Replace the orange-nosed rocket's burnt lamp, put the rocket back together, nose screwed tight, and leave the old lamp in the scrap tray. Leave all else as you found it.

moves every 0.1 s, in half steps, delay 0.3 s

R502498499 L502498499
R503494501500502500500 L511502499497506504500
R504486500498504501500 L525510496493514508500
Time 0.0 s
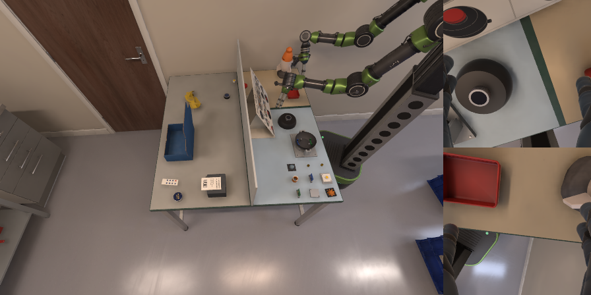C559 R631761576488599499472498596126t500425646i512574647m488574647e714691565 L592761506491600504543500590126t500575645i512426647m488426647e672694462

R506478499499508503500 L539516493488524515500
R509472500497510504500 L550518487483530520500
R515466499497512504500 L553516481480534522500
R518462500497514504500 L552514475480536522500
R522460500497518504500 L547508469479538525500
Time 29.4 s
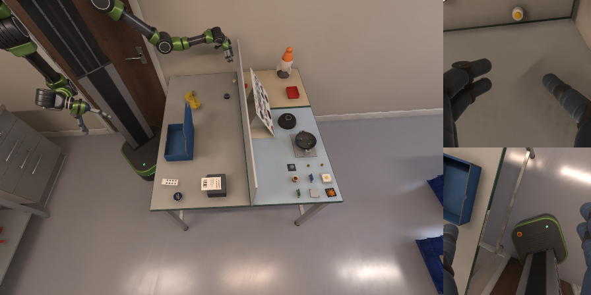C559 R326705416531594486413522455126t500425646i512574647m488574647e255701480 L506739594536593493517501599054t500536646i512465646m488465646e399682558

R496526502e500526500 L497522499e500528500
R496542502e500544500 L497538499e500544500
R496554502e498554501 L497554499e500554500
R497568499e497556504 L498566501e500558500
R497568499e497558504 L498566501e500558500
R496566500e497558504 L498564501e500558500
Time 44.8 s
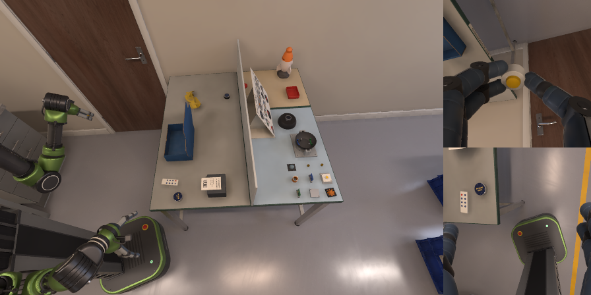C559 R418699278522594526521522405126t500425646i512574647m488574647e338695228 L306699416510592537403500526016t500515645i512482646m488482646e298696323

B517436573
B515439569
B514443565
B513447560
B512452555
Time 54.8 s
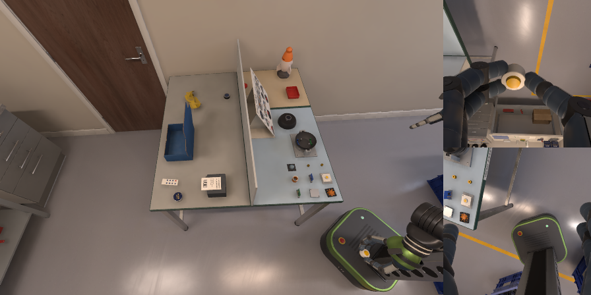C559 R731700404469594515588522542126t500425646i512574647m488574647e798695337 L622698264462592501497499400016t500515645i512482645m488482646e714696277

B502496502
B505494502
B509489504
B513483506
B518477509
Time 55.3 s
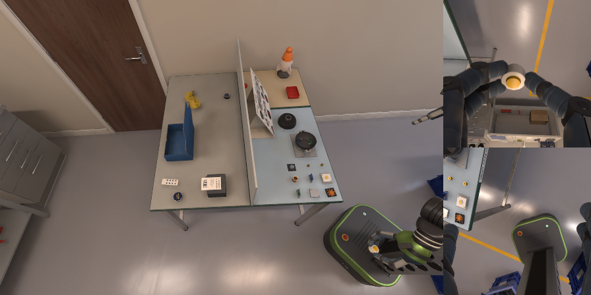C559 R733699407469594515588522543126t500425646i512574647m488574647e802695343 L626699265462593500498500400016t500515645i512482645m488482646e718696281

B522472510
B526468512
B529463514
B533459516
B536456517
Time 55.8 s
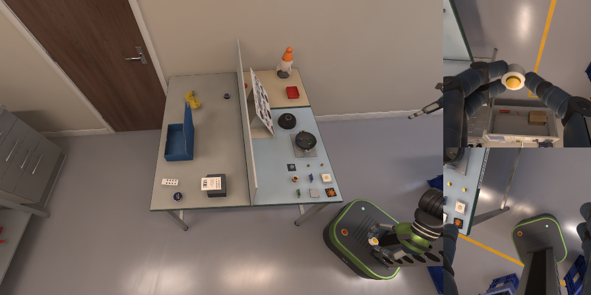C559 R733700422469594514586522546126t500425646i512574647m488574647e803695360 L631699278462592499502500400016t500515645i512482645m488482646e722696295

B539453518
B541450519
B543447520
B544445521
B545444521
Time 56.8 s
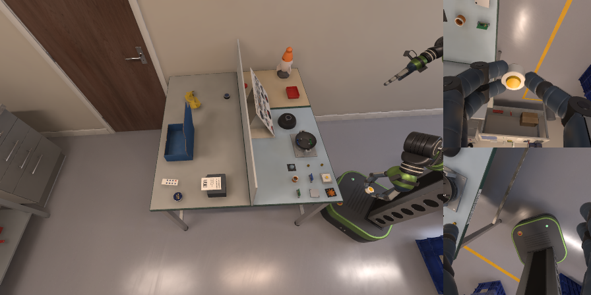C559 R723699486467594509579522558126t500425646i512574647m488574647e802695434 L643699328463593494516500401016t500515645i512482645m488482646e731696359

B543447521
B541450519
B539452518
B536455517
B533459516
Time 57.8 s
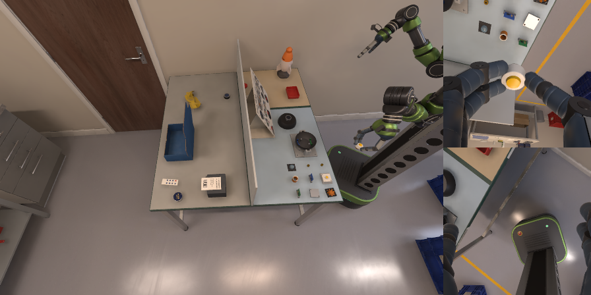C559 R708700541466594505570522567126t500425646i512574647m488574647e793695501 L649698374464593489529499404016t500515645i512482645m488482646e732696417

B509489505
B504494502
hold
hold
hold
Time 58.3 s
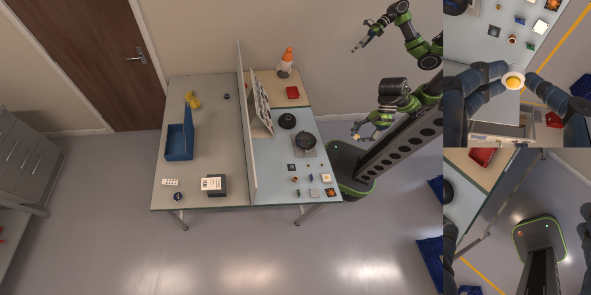C559 R704700552466594504569522569126t500425646i512574647m488574647e790695512 L649699384464593488531499405016t500515645i512482645m488482646e731696427

hold
hold
hold
hold
hold
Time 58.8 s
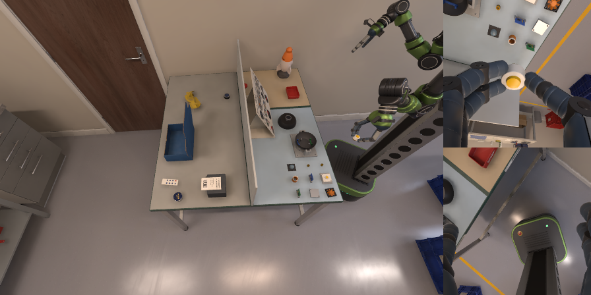C559 R704699551466594504569522569126t500425646i512574647m488574647e790695512 L649699382464593488531500405016t500515645i512482645m488482646e731696427

hold
R501498497 L507516492503488505500
R497500499501500502500 L510532488507476510500
R493506499 L511548487510464515500
R490514498502498504500 L512556489512458519500
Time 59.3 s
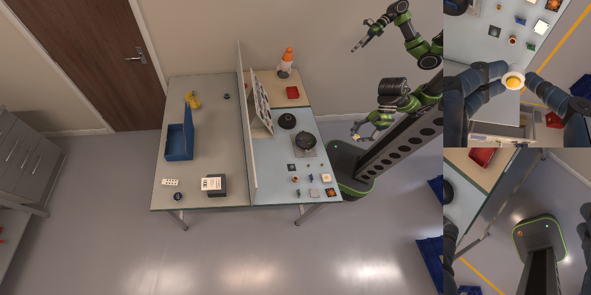C559 R704700551466594504569522569126t500425646i512574647m488574647e790695512 L649699383464593488531500405016t500515645i512482645m488482646e732696427

R486522498503498505500 L512562494512456519500
R482528496502496508500 L512564498515454519500
R478534496503496510500 L511566503516454518500
R474542493504496512500 L509568509516454518500
R471548492507496514500 L508568516516456518500
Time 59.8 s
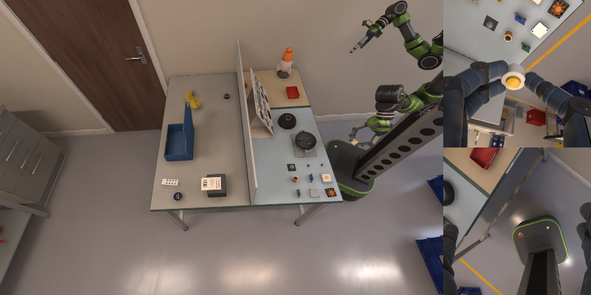C559 R701702551464593505568523570126t500425646i512574647m488574647e791695512 L651710381457589484556512418016t500515645i512482645m488482646e738695430

R468554490508496516500 L505570522518456518500
R465560489510494519500 L504570529520456517500
R462562488509494522500 L502570535520454517500
R460564485510492524500 L504570543521454514500
R462564484513492525500 L503572548520454512500
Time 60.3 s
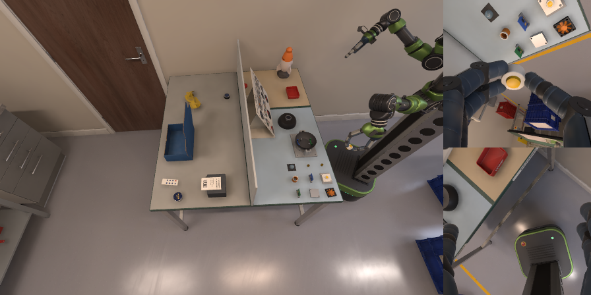C559 R695711550457590507564525573126t500425646i512574647m488574647e796694509 L651722383452586481574527438016t500515645i512482645m488482646e744694431

R462562484515494524500 L502570555522454511500
R464560483515494524500 L502568560523454509500
R467556484515494524500 L503566566523454506500
R468554483515494524500 L503564571524454503500
R470552482517494523500 L503562575523454501500
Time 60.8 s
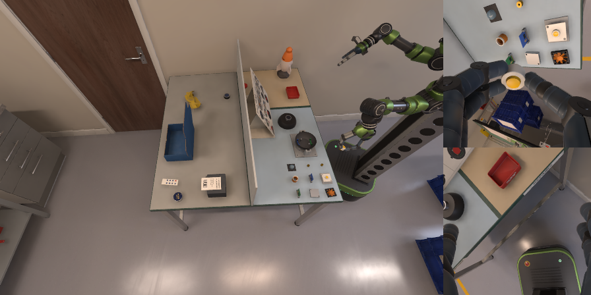C559 R686724547441580512555529578126t500425646i512574647m488574647e801693508 L651738394451584476586542472016t500515645i512482645m488482646e747694430

R473550483516494521500 L505558579524454499500
R475548482517494520500 L506552580522454495500
R475546482517494520500 L506548580521454493500
R475544482520494521500 L508542579520454492500
R476542483520494521500 L508536579519452490500
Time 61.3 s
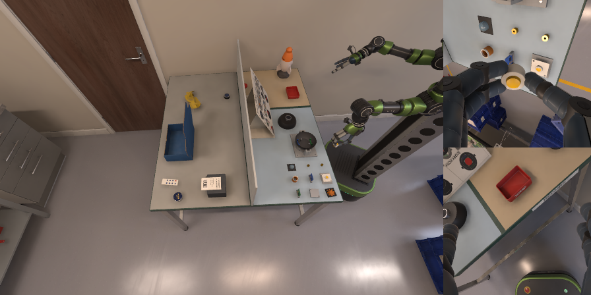C559 R679735544429569517547528584126t500425646i512574647m488574647e803693509 L652750408458587475589545507016t500515645i512482645m488482646e746694426

R477540483519494519500 L507528578519452490500
R479540482519494519500 L506522576519452488500
R479538482519492519500 L504516572518454486500
R479538482521492518500 L502512569518454486500
R479536482521494518500 L500506565515454485500
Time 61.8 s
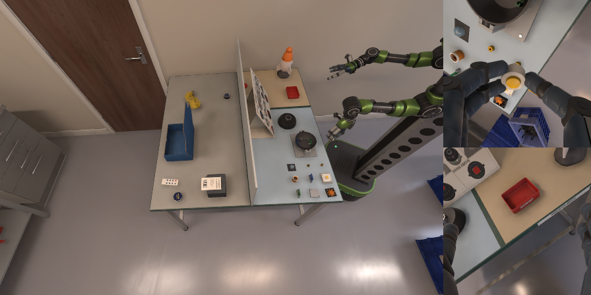C559 R674743540420556522540522589126t500425646i512574647m488574647e803693512 L653758424472593474584536540016t500515645i512482645m488482646e740695424

R481534481522494516500 L497502563515452485500
R482532482522494516500 L494496557515452485500
R482532482522492516500 L492492554515452485500
R483532480522492516500 L489488548515452485500
R484530479522492516500 L487486545515452485500
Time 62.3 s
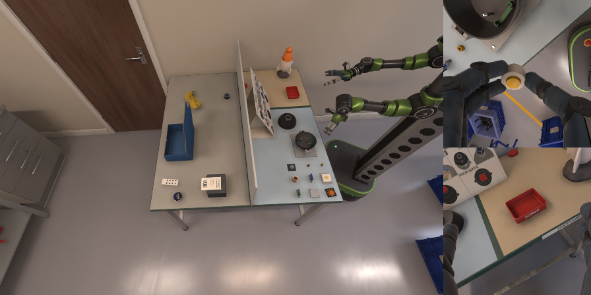C559 R669750537413542526534513593126t500425646i512574647m488574647e800694515 L653759437489597477569524569016t500515645i512482645m488482646e732696424

R485526481522492516500 L485482540513452486500
R486524482520494512500 L482480534514454488500
R492516489514496509500 L487484523511468490500
L493490513506482495500
R501504497504498503500
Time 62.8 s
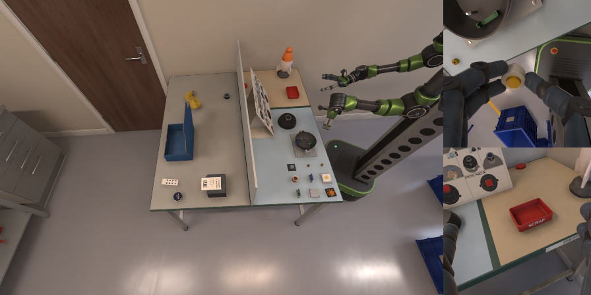C559 R666755533408529526528503596126t500425646i512574647m488574647e794695518 L651757446505599485544511589016t500515645i512482645m488482646e725696425

hold
hold
R502498499
Li500511496m500511496
hold
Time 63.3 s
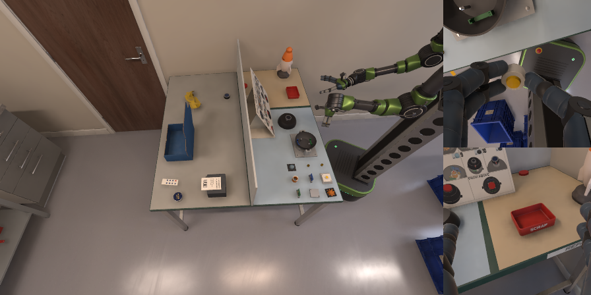C559 R665757532407526526527500596126t500425646i512574647m488574647e792696518 L650756448509599489537507592016t500515645i512482645m488482646e724696425

B502498500
B508492501
B516483502
B525474503
B532466503
B538460504
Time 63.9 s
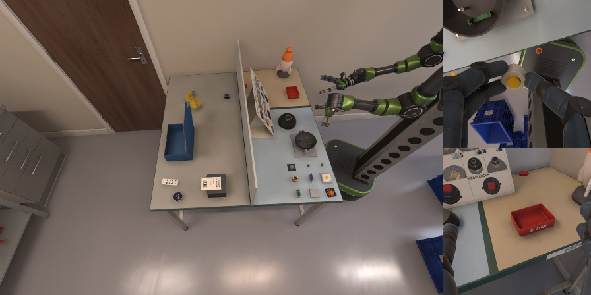C559 R664756534407526526527499596126t500425646i512574647m488574647e791696523 L649756450509599489537507593016t500515645i512482645m488482646e722696430

B542456504
B544454505
B545453505
B544454505
B541457504
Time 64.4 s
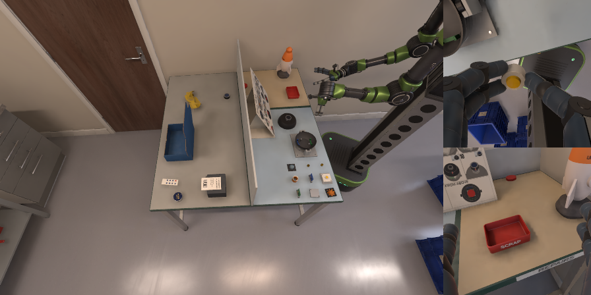C559 R656757561407526525526500597126t500425646i512574647m488574647e783696552 L642756476509599489536507593016t500515645i512482645m488482646e716696458

B536462504
B531468503
B524475502
B515484502
B506493501
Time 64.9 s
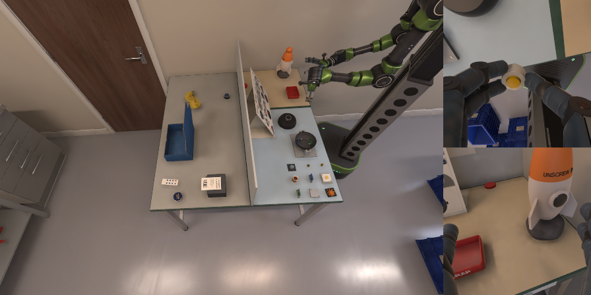C559 R647757590406526523524500597126t500425646i512574647m488574647e775695581 L634756505509599489534508594016t500515645i512482645m488482646e709696486

hold
hold
hold
hold
hold
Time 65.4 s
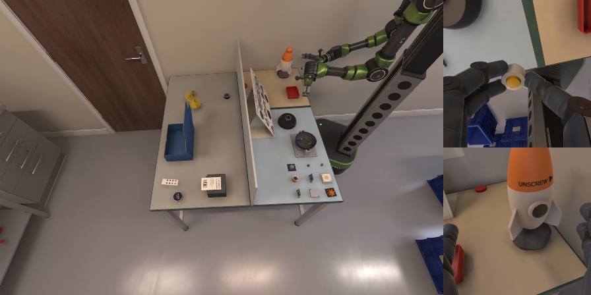C559 R645756596406526523523500597126t500425646i512574647m488574647e773695587 L633755511509599489534507594016t500515645i512482645m488482646e707696492

hold
hold
hold
hold
hold
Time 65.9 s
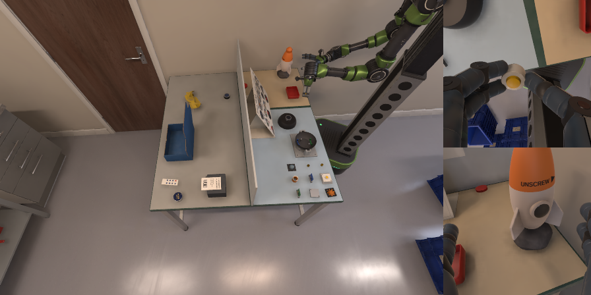C559 R644757597406526523524500597126t500425646i512574647m488574647e773696587 L632756512509599489534507594016t500515645i512482645m488482646e707696492

hold
hold
L501526502
L501554502
L501590502
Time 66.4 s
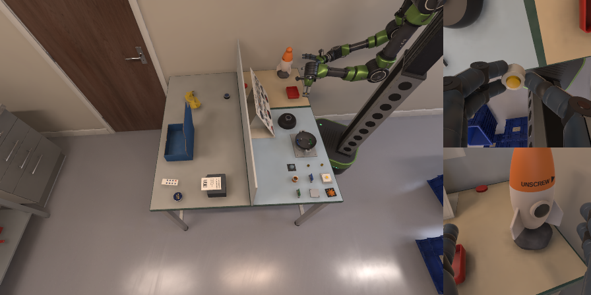C559 R645757596406526523524500597126t500425646i512574647m488574647e773696587 L632756511509599489534507594016t500515645i512482645m488482646e707696492

L498610501
L498622501
L498620501
L501606502
L503588501
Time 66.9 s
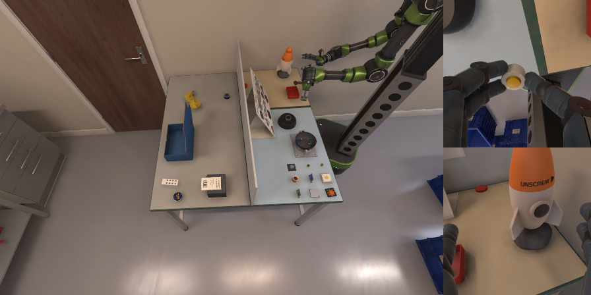C559 R645757596406526523524500597126t500425646i512574647m488574647e773696587 L632772512510599489534507594016t500515645i512482645m488482646e704696492

L503564501
L502542499
L502524499
L502510499
hold
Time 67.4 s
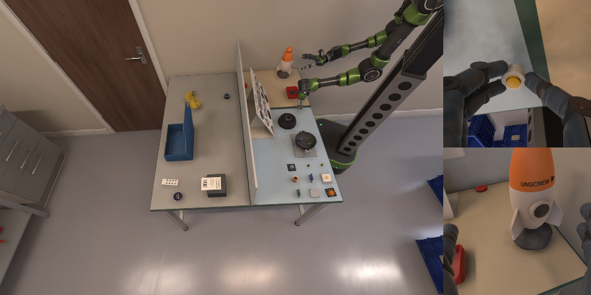C559 R645757596406526523524500597126t500425646i512574647m488574647e773696587 L632789512509599489534507594016t500515645i512482645m488482646e698696493

hold
hold
Lt500494498i500505498m500506498
Lt500499500i500501500m500501500
L502498499500502500500t500501500i500499500m500498500
L502496499t500502500i500497500m500497500
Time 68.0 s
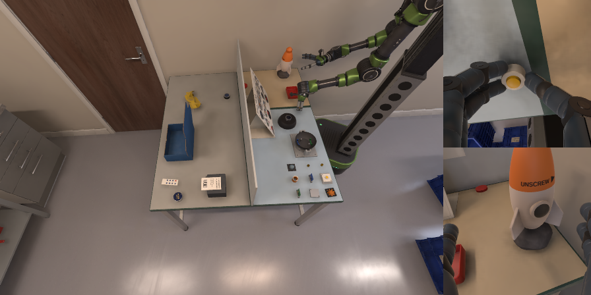C559 R645757596406526523524500597126t500425646i512574647m488574647e773696587 L632791512509599489534507594016t500516645i512482645m488482646e697696493

L502480499t500504500i500496500m500496500
L501462502t500511500i500491500m500492500
L501436511501502502500t500518500i500483501m500484501
L500418522503504501500t500524500i500477501m500477501
L498404544503504501500t500519499
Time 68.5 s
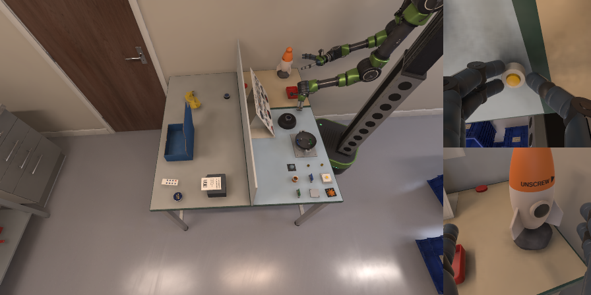C559 R645757596406526523524500597126t500425646i512574647m488574647e773696587 L631787512509599489535507593032t500524646i512475646m488475646e698696493

L494396566504506503500t500512500i500490500m500490500
L490396589505506502500
L488398603505506502500t500502500
L487404613505506502500
L487410617505506502500m500499500
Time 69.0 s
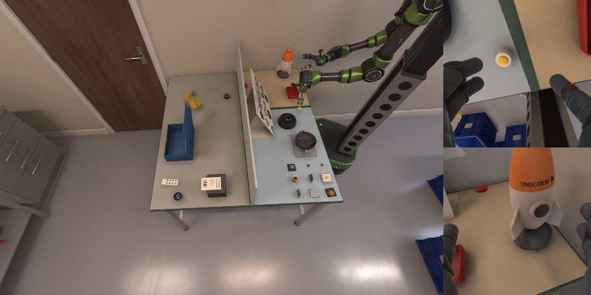C559 R645757596406526523524500597126t500425646i512574647m488574647e773696587 L630769523507599491538506592074t500546646i512455647m488455647e702696493

L487414622505506502500
L485418623505506502500
L484420626505506502500
L484422628505506502500
L484426628505506502500
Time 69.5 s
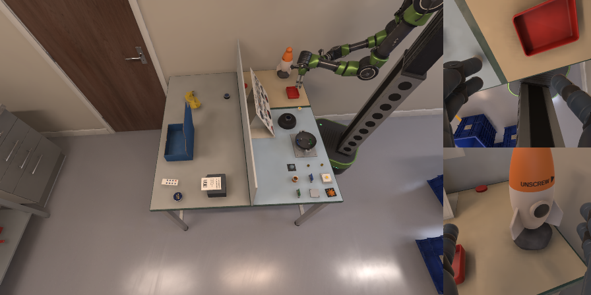C559 R645757596406526523524500597126t500425646i512574647m488574647e773696587 L627753545505600493541504591074t500546645i512455647m488455647e696695497

L484428630506506503500
L483430631
L483430631506504503500
L481432632506504503500
L481434632505506504500
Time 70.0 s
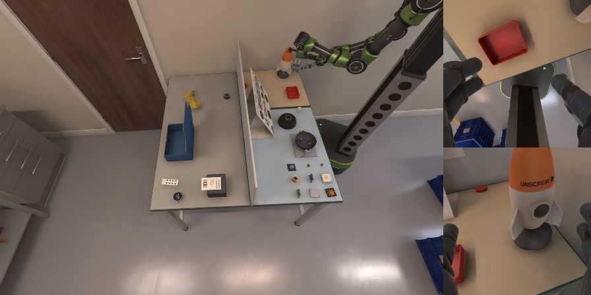C559 R645757596406526523524500597126t500425646i512574647m488574647e773696587 L623737573503600496545502589074t500546645i512455647m488455647e684691508

L480440630504506503500
L481446623504506503500
L483456610504504503500
L486466593504504503500
L490484568504502503500
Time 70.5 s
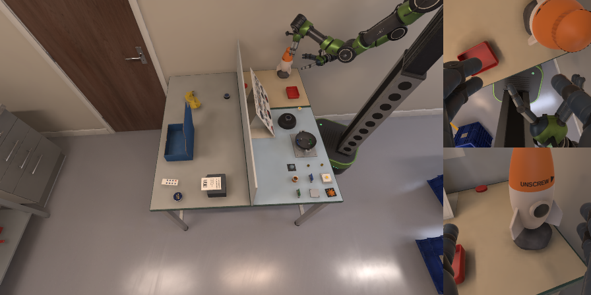C559 R645757596406526523524500597126t500425646i512574647m488574647e773695587 L618726599501600498548501587074t500546645i512455647m488455647e673683524

L495498546
L497504524
hold
hold
L502500499
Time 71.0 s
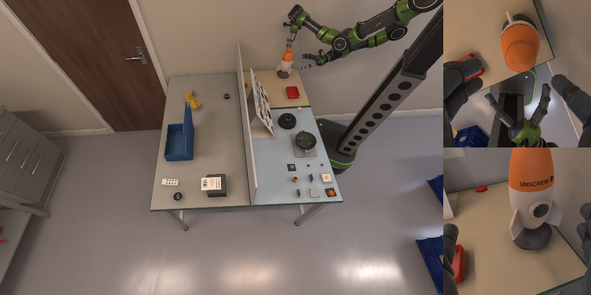C559 R645757596406526523524500597126t500425646i512574647m488574647e773695587 L616723610500600499549501587074t500546645i512455647m488455647e668676534

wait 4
L501498497
hold
hold
L503510496t500495500i500505500m500504500
L503522496
L503536496t500495500m500504500
L503544496t500495500i500505500m500505500
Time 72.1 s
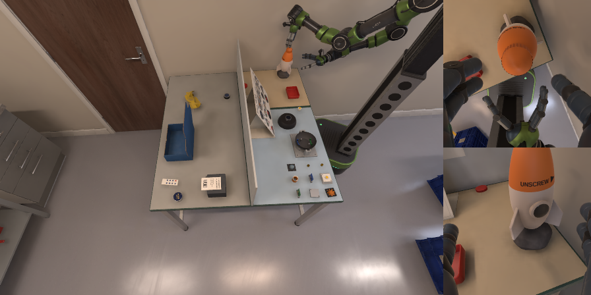C559 R645757596406526523524500597126t500425646i512574647m488574647e773695587 L616724611500600500549500587073t500546645i512456647m488455647e668675534

L503546496502502499500t500495500i500505500
L503544496t500495500i500505500m500505500
L501540497t500495500i500505500m500505500
L501534497501500502500t500495500i500505500m500505500
L501528497t500495500i500505500m500505500
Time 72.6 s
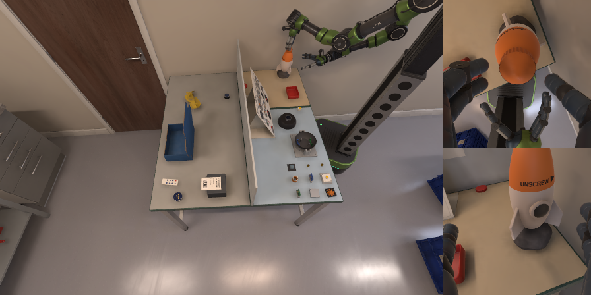C559 R645757596406526523524500597126t500425646i512574647m488574647e773695587 L616733610501600500550500587057t500537645i512464647m488462647e668676533

L502520499t500495500i500505500m500506500
L502512499t500495500i500505500m500506500
Lt500495500i500506500m500506500
Lt500501500i500506500m500506500
Lt500501500i500506500m500506500
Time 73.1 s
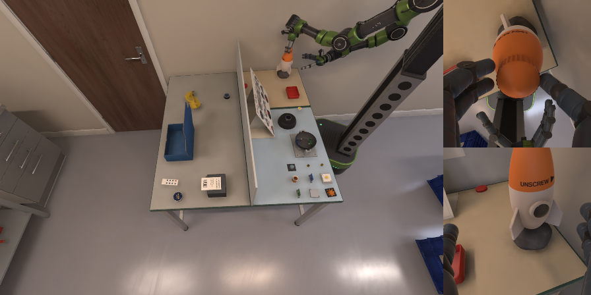C559 R645757596406526523524500597126t500425646i512574647m488574647e773695587 L616738610500600500550500587044t500531646i512470647m488469647e668676533

Li500501500m500506500
Lt500489498i500506498m500506498
L504500498t500479494i500513496m500512496
Lt500472490i500519493m500518493
Rt500504500i500496500m500496500 Lt500475491
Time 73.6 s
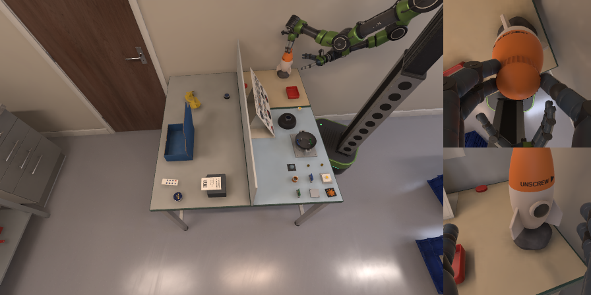C559 R645757596406526523524500597126t500425646i512574647m488574647e773695587 L616738610500600500550500587038t500531646i512475647m488475647e668676533

R499500498t500510500i500495500m500495500 L501496497t500475491i500519494m500520494
R495500498t500505500 L501492497
R490502498t500504500i500496500m500496500 L502488495
R487502500t500502500i500496500m500496500 L502484495
R485504501t500500499i500501500m500501500 L503482489
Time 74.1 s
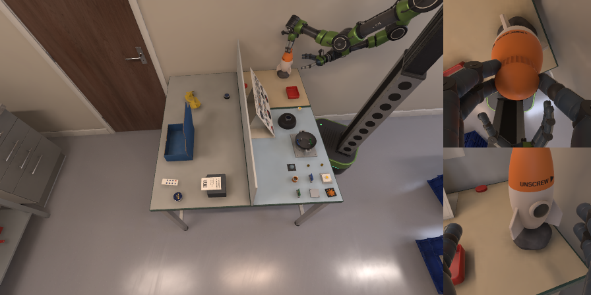C559 R644757596406526523524500597119t500433646i512569647m488569647e773696587 L616738610500600500550500587035t500528645i512476646m488475647e668676533

R485504501t500507501i500496501m500496501 L506484481
R485504501t500501500i500498500m500498500 L508488471
R484502499t500506502i500495501m500495501 L507490465
R484502499t500498499i500500499m500500499 L507494465
R485502501t500505500i500498500m500498500 L506500468
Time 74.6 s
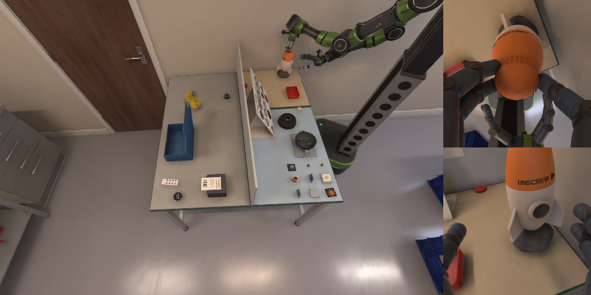C559 R641758597406526523524500597110t500437646i512564647m488564647e769696587 L617736608500600500550500587035t500528645i512475647m488475647e669678531

R487504500t500510501i500494501m500494501 L504504478
R488504502t500497499i500501499m500501499 L503508485
R489502501 L503508492
Ri500504499m500504499 L503506496
R496500500
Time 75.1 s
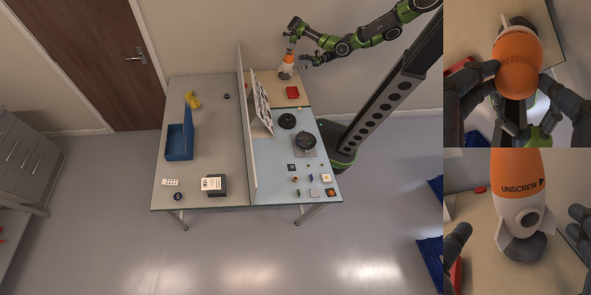C559 R638759597406526523524500597103t500440646i512561647m488561647e766696588 L617737603500600500550500587035t500528645i512475647m488475647e671681527

Rt500499500
hold
hold
hold
hold
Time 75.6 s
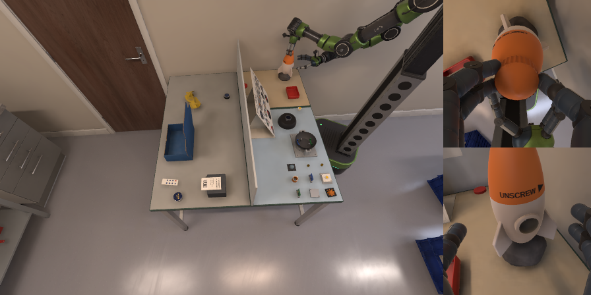C559 R637759598406526523524500597112t500435645i512564647m488564647e764696588 L617738603500600500550500587035t500528645i512475647m488475647e671681527

hold
R501498497
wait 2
R479504504500502500500t500505500i500495500m500495500
R455510510
R433516515t500505500i500495500m500495500
R425520517t500505500i500495500m500495500 L501500497
R430518516t500505500i500495500m500495500
R442514514t500505500i500495500m500495500
R460510510t500505500i500495500m500495500
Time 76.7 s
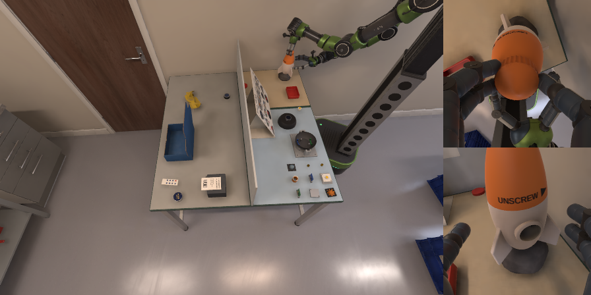C559 R628761600406526524524500597100t500441645i512559647m488559647e754696590 L617738603500600500550500587035t500528645i512475647m488475647e671681527

R473506505t500505500i500495500m500495500
Rt500505500i500495500m500495500
Rt500505500i500495500m500499500
R499500498t500505500i500495500
Rt500505500i500499500
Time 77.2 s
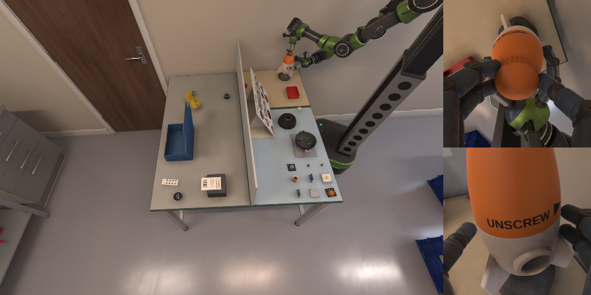C559 R620763602406526524525500597087t500448645i512552647m488553646e742695593 L617738602500600500550500587035t500528645i512475647m488475647e671681527

Rt500505500i500496500m500495500
Rt500514499i500488500m500486500
Rt500524497i500479499m500479500
Rt500526496i500477499m500477499 Lm500520493
Rt500528496i500475498m500476499
hold
hold
L501496497
hold
hold
R502500499 L502496499
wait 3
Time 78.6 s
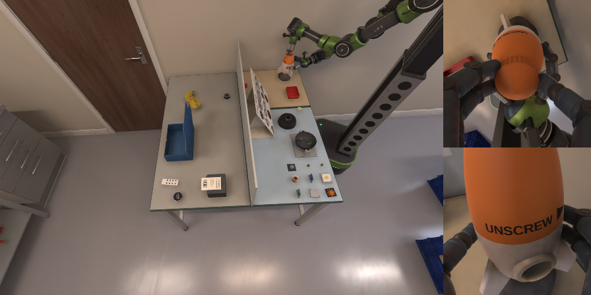C559 R619763602406526524524500597079t500453645i512549646m488551646e742695593 L617738602500600500550500587035t500528645i512475647m488475647e671681527

L501496497
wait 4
L502496499500490500500
L502498499500480500500
L502498499500468500500
L504498498500456500500
L503498496502446499500
L503498496502434499500
L501498497500416500500
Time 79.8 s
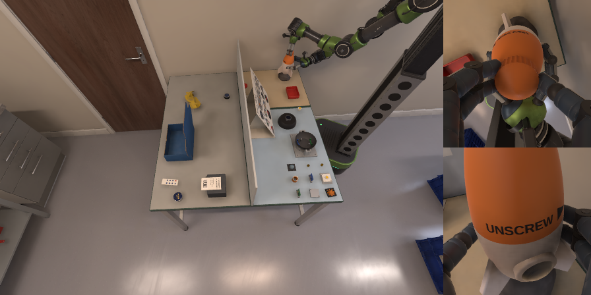C559 R619763602406526523523500597079t500453645i512549646m488551646e742694593 L617738603500600500538500593035t500528645i512475647m488475647e673682526

L502498499500400500500
L502498499501388502500
L502498499501388502500
L502498499501418502500
L502498499501452502500
